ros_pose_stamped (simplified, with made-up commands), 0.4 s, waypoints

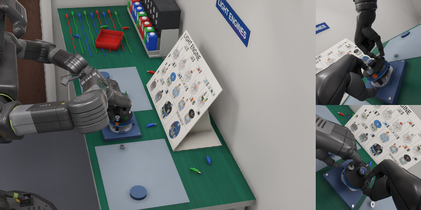R 464 -58 83, 0 0 -100, 95 31 0, 4, tips 16 33 124, 16 60 126, 7 44 65, -10 41 58, -21 41 52. L 463 24 61, 36 -40 -84, -56 63 -54, 29, tips 15 -16 124, 15 -77 125, 6 -44 74, -10 -40 66, -21 -39 60. Base. Camera 163 -1469 1246, 24 76 -60, 97 -25 8
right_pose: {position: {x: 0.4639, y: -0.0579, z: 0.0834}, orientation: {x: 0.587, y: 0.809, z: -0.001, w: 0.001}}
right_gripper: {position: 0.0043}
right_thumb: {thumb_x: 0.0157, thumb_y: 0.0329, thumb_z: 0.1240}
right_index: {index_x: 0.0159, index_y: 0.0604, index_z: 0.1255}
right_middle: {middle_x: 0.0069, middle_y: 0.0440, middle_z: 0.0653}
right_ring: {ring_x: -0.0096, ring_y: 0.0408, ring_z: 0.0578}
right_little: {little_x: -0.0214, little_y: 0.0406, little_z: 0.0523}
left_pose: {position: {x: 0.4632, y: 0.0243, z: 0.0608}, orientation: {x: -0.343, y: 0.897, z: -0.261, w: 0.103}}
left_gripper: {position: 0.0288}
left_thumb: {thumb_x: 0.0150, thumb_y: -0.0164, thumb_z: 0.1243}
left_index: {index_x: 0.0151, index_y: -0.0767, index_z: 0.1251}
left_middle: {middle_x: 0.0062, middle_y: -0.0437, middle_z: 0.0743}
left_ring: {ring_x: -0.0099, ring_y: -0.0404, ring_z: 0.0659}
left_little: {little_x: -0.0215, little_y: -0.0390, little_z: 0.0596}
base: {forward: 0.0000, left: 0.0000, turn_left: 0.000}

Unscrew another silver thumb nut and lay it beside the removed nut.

right_pose: {position: {x: 0.4646, y: -0.0581, z: 0.0834}, orientation: {x: 0.488, y: 0.873, z: 0.002, w: 0.000}}
right_gripper: {position: 0.0000}
right_thumb: {thumb_x: 0.0163, thumb_y: 0.0426, thumb_z: 0.1209}
right_index: {index_x: 0.0176, index_y: 0.0506, index_z: 0.1221}
right_middle: {middle_x: 0.0069, middle_y: 0.0450, middle_z: 0.0631}
right_ring: {ring_x: -0.0101, ring_y: 0.0413, ring_z: 0.0567}
right_little: {little_x: -0.0215, little_y: 0.0420, little_z: 0.0505}
left_pose: {position: {x: 0.4628, y: 0.0251, z: 0.0586}, orientation: {x: -0.349, y: 0.896, z: -0.258, w: 0.098}}
left_gripper: {position: 0.0263}
left_thumb: {thumb_x: 0.0151, thumb_y: -0.0166, thumb_z: 0.1243}
left_index: {index_x: 0.0156, index_y: -0.0722, index_z: 0.1245}
left_middle: {middle_x: 0.0062, middle_y: -0.0443, middle_z: 0.0743}
left_ring: {ring_x: -0.0096, ring_y: -0.0398, ring_z: 0.0660}
left_little: {little_x: -0.0220, little_y: -0.0391, little_z: 0.0597}
base: {forward: 0.0005, left: 0.0005, turn_left: -0.001}
